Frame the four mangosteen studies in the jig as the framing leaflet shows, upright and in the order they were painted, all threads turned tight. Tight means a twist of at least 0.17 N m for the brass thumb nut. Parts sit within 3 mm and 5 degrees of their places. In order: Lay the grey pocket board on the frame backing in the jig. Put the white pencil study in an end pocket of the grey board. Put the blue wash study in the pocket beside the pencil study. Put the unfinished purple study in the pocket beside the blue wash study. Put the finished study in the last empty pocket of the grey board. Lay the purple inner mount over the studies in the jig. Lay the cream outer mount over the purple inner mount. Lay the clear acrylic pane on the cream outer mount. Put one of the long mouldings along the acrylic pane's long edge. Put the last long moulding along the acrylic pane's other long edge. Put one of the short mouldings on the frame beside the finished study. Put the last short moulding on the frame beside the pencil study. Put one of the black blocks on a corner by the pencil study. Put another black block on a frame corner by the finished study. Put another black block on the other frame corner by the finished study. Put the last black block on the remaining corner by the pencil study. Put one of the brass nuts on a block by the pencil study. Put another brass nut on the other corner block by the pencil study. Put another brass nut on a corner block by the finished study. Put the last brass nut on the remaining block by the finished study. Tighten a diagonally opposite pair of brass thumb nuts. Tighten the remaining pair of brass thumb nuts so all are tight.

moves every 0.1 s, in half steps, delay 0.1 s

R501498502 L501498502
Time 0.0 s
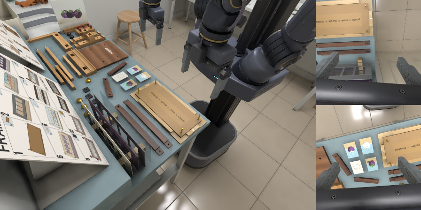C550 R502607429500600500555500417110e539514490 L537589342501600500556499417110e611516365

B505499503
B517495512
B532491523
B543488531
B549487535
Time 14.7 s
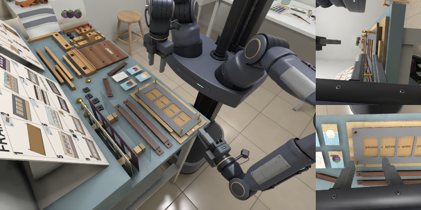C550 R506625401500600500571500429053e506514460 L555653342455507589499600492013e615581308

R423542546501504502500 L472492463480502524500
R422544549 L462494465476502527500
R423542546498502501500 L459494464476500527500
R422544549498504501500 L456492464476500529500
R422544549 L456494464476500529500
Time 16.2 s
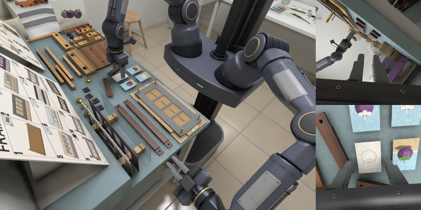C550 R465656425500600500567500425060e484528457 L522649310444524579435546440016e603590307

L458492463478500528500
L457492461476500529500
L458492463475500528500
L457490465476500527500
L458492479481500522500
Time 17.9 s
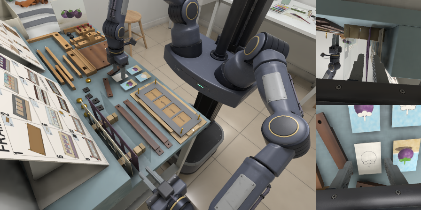C550 R466658425500600500567500425060e483529455 L502647301437526573425504434016e590597308

R504518502
R501510502
hold
hold
R501498502498500501484
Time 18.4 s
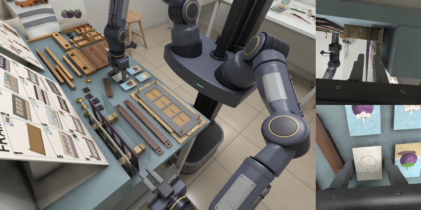C550 R466661425500600500567500425060e481531454 L502647301437526573425504434016e590597308

hold
hold
hold
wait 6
R502500499
hold
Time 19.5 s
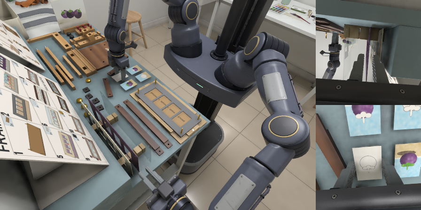C550 R466661425500600500567500425049e482531454 L502647301437526573425504434016e590597308

hold
hold
R501486502
R501470502
R504450500
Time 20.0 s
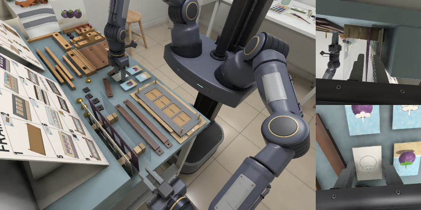C550 R466658425500600499567500425049e483529456 L502647301437526573425504434016e590597308

R512438493
R530444476e532472518
R550464459e525482491
R565484442e520490464
R576496433e518496446
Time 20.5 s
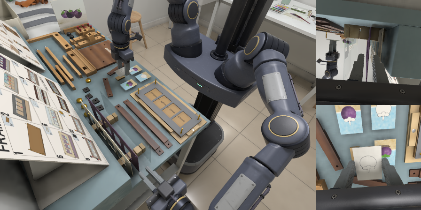C550 R476647416499600500567500425049e491522456 L502647301437526573425504434016e590597308

R581500430e518500439
R581500430e522502437
R580500431e523504436
R580500431e528506435
R580500431e531508436 L501498502
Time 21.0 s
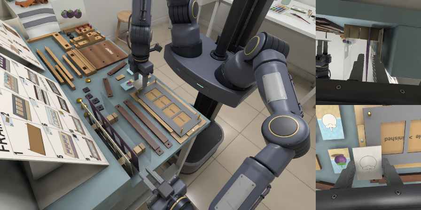C550 R498647397499600500566500425049e499522439 L502647301437526573425504434016e590597308

R579500430
R580498428
R583498429
R581500433
R580500431
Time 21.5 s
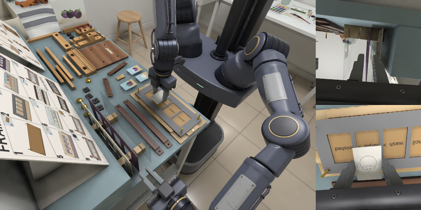C550 R520647377499600500567500425049e510525422 L502647301437526573425504434016e590597308

R580500431
R575504434
R560514448
R542524465
R523532481
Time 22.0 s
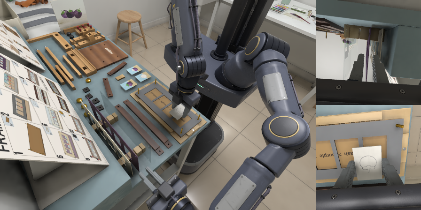C550 R537650361500600500567500425049e521532409 L502647301437526573425504434016e590597308

R507530496
R499518503
R499504503500500500500
hold
hold
hold
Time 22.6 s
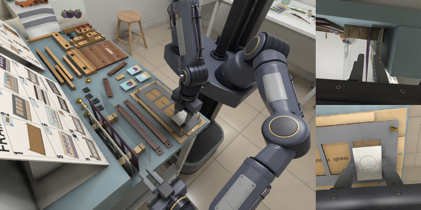C550 R538655360500600500567500425049e522534406 L502647301437526573425504434016e590597308

hold
R500500504
hold
hold
R499498503
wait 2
R503504505
R507510507
R507514507
R503512505
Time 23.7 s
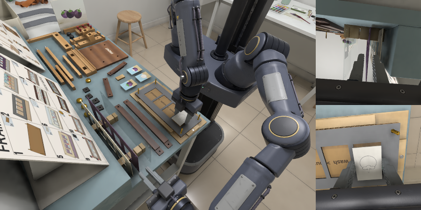C550 R539657361500600500567500425049e523535405 L502647301437526573425504434016e590597308

R502508503
hold
R499500503
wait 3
R501500502500500500510
R501500502500500500509
hold
R499498503
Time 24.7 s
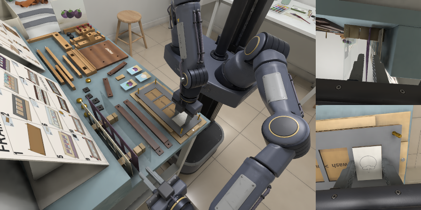C550 R540658361500600500567500425049e523536404 L502647301437526573425504434016e590597308

hold
hold
hold
hold
R501484502
R500466504e487484520
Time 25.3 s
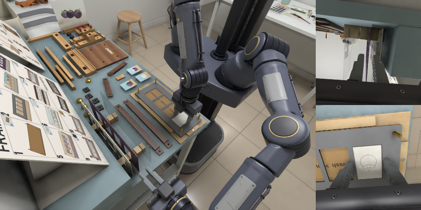C550 R539657361500600500567500425058e523535405 L502647301437526573425504434016e590597308

R494448513
R484444527500500500503
R468462551
R454482574
R444496587
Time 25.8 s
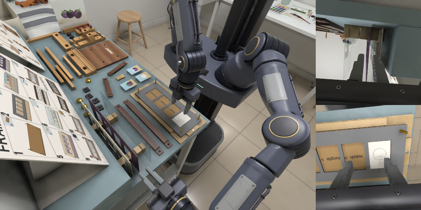C550 R533647371500600500567500425061e517526417 L502647301437526573425504434016e590597308

R441500591500502500500
R443500590
R440500592
R441502591
R443502590
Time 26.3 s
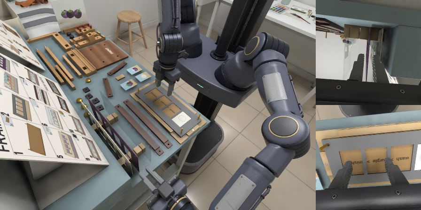C550 R517647396500600500566500425061e509520433 L502647301437526573425504434016e590597308

R443500590
R442500588500502500500
R440500592
R443502590
R451512576
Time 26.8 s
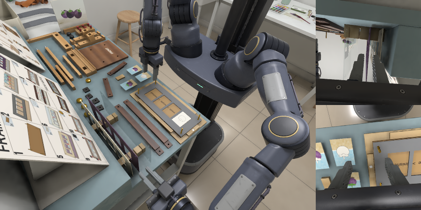C550 R501647419500600499565499424061e502517451 L502647301437526573425504434016e590597308

R463522558
R480532532
R492534514
R499522506
R501506502
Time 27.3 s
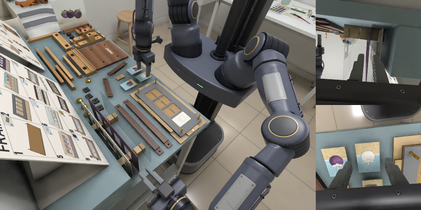C550 R495655428500600500565500424061e497520448 L502647301437526573425504434016e590597308

hold
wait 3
R500500500
hold
hold
hold
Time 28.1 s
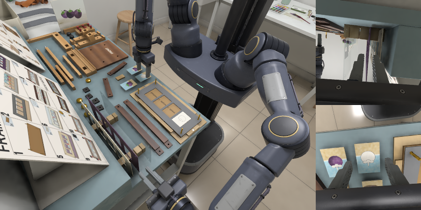C550 R496655427500600500565500424061e497520447 L502647301437526573425504434016e590597308

R501516502500502500500
R501530502
R501530502
R501520502
R501510502
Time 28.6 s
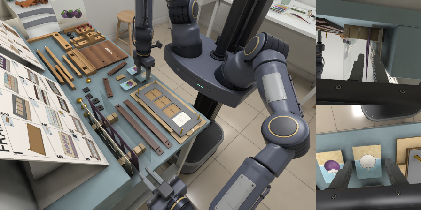C550 R496661427500600500565500424061e496524438 L502647301437526573425504434016e590597308

hold
hold
R501500502500500500483
hold
hold
hold
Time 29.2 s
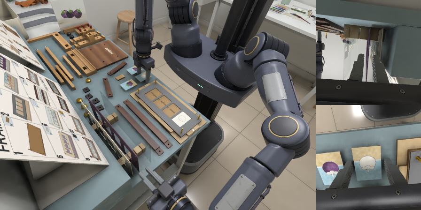C550 R496661427500600500565500424050e496525437 L502647301437526573425504434016e590597308

hold
hold
R499498503500500500494
hold
hold
R501500502
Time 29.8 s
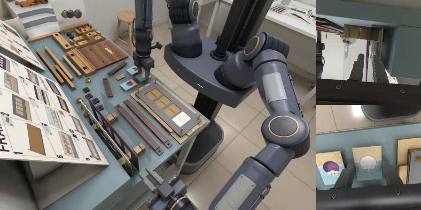C550 R495661427500600500565500424049e496525437 L502647301437526573425504434016e590597308

hold
R501498502
R501488502
R501476502e498484542
R503456501e503474573
R505438497e514466590
R513442483e521472567
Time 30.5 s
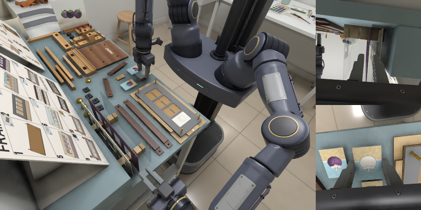C550 R496652427500600500565500424049e498519452 L502647301437526573425504434016e590597308

R524458464e520484525
R536476437e516496480
R546490422500498500500e513504445
R550500417e513510430
R553500415e515512429
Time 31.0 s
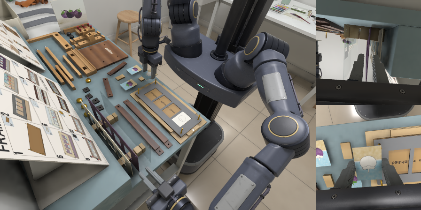C550 R506646410500600501565501424049e503518446 L502647301437526573425504434016e590597308

R552500413
R550500414
R552500413497498499500
R551500416
R548502418500498500500
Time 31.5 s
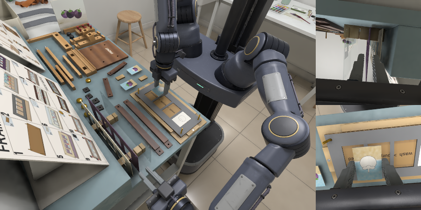C550 R520646386500600500566500425049e509522428 L502647301437526573425504434016e590597308

R547506424
R537516439
R525526461
R512530481
R502526496
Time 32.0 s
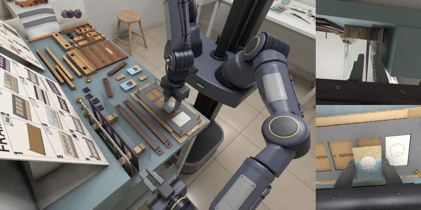C550 R528652371500600501566501425049e514529414 L502647301437526573425504434016e590597308

R499516503
hold
hold
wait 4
R498498504
hold
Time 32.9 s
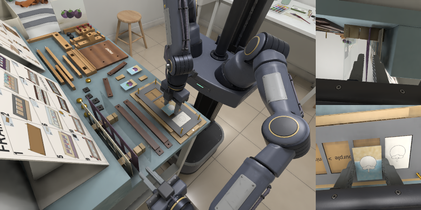C550 R528654371500600500566501425049e514530413 L502647301437526573425504434016e590597308

hold
hold
R506506506
R508512509
R508516509
R507516507
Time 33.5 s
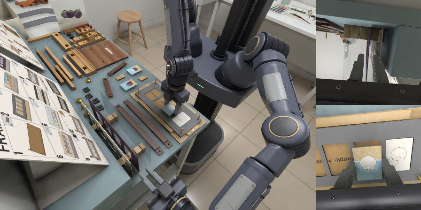C550 R529655372500600500566501425049e515531412 L502647301437526573425504434016e590597308

R505512504
R501506502
R501504502
hold
hold
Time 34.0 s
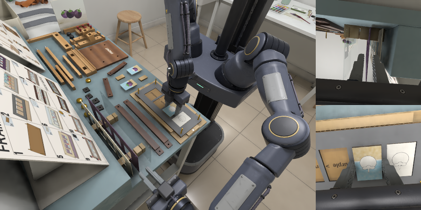C550 R530658373500600500566500425049e516532410 L502647301437526573425504434016e590597308

R499498503500500500510
R499498503500500500509
hold
hold
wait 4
R501484502
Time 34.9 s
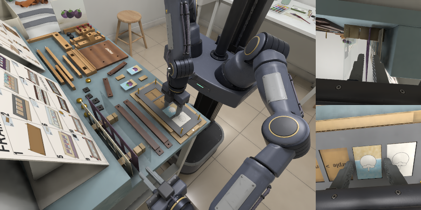C550 R530658373500600500566501425058e516532410 L502647301437526573425504434016e590597308

R500466504
R492450514
R482444528500500500504e476466555
R465460553
R449484577
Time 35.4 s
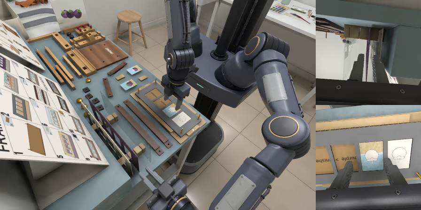C550 R527647376500600500566500425058e512524422 L502647301437526573425504434016e590597308

R442498588
R440500592
R440500592
R438500593500500500500
R439502590
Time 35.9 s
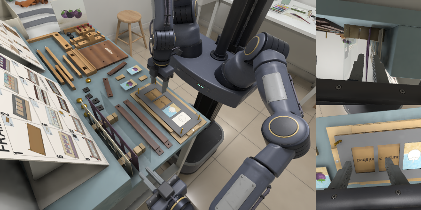C550 R511647400500600500566500425062e504519440 L502647301437526573425504434016e590597308

R440502592
R440500592
R439500590
R437500591
R440502589
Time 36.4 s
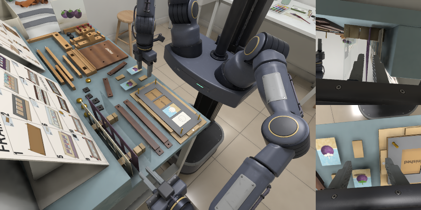C550 R494647425500600500567500425062e498517460 L502647301437526573425504434016e590597308

R449512577
R462522559
R479532534
R492534514
R498522504
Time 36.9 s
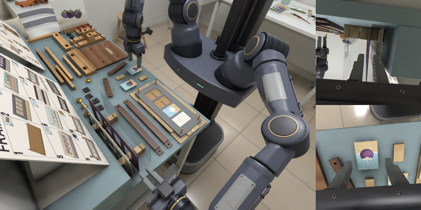C550 R483653440500600500566500425062e493521463 L502647301437526573425504434016e590597308

hold
R501500502
hold
R500502500
R500514500
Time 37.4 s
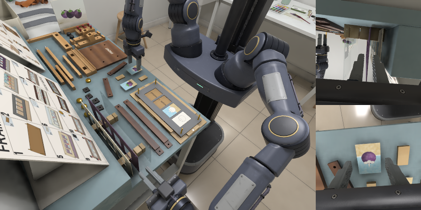C550 R483655441500600500566500425062e492521461 L502647301437526573425504434016e590597308

R502528499
R503528501
R501520502
R501510502
hold
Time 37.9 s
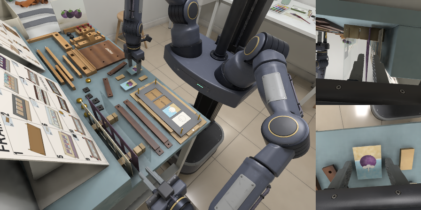C550 R483661440500600500566500425062e488525454 L502647301437526573425504434016e590597308

hold
R501500502500500500482
hold
hold
hold
hold
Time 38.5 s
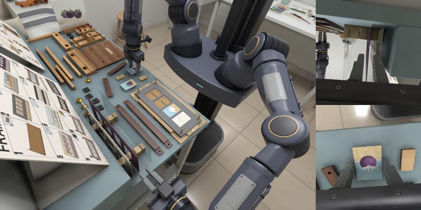C550 R483661440500600500566500425049e488525453 L502647301437526573425504434016e590597308

hold
hold
R501498502498500501494
hold
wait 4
R503502501
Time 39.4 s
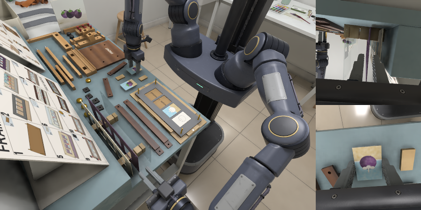C550 R483661440500600500566500425049e488525453 L502647301437526573425504434016e590597308

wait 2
R500500500
hold
R500498500500500500500
R501488502
R501474502
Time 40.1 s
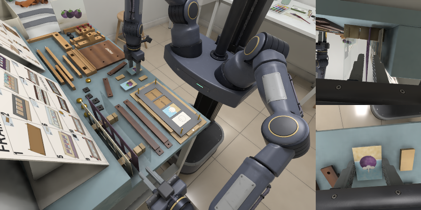C550 R483661440500600500566500425049e488525454 L502647301437526573425504434016e590597308

R503454501
R505438497
R514440482e538472554
R527456460e526484519
R538478436e513494475
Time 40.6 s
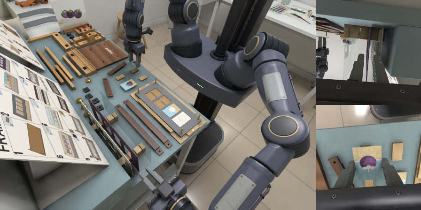C550 R485648437499600500566500425049e498517467 L502646301437526573425504434016e590597308

R547492421
R555498414
R556500413
R556502413
R555500411
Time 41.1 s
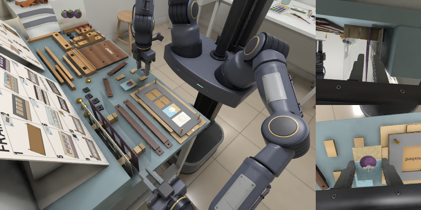C550 R498646414499600500566501425049e500518449 L502647301437526573425504434016e590597308

R555500414
R553500415
R551502416
R550504422
R538514441
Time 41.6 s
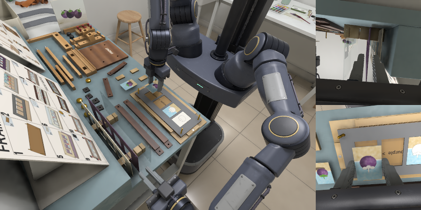C550 R513647391500600500566501425049e506522430 L502647301437526573425504434016e590597308

R527526457
R513532480
R504528495
R501516502
R499504503
